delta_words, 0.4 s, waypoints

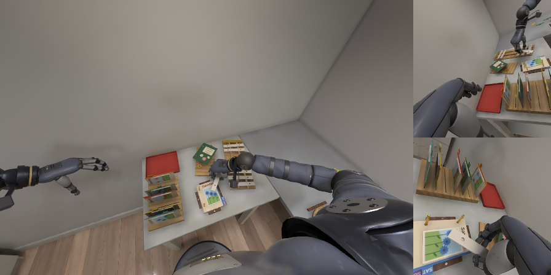R 56 664 329, 0 100 0, -92 0 39, 18, tips 15 30 124, 23 62 125, 7 63 125, -10 41 59, -22 41 53. L -435 490 234, 23 97 8, -64 21 -74, 96, tips 15 12 123, 21 -106 124, 4 -106 125, -13 -107 122, -28 -104 102. Base. Camera 771, 0 74 68, 100 0 0

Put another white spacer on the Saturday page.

R left 51 down 2 near 45 ccw 26 close 15t501507499i499496499m500498499r500500501l500500501 L right 0 B500500500
